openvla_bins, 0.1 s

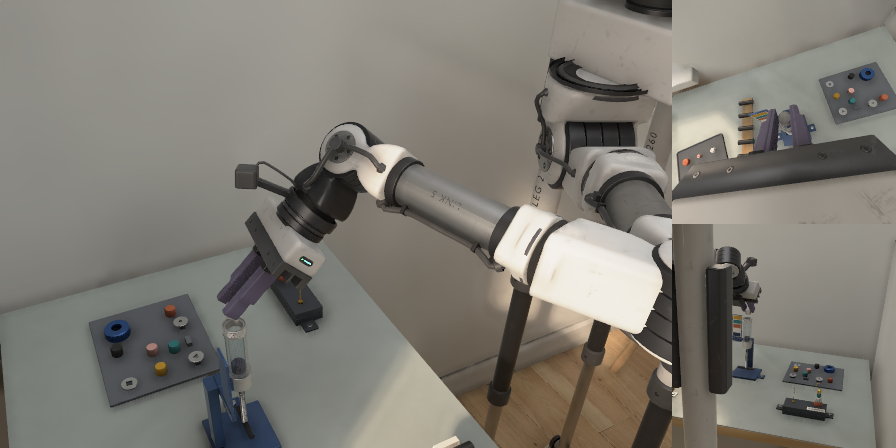R -123 91 748, -65 74 17, -38 -51 78, 17. Base. Camera 724, 0 -84 -55

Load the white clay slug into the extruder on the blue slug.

128 129 129 128 128 128 29 128 128 128
